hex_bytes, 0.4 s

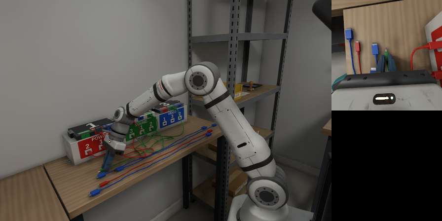R -271 465 701, -39 86 -32, -63 0 78, 9. Camera 481, -1 31 95, 100 5 0

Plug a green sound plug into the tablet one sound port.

79480B56E6D78089E5FFF
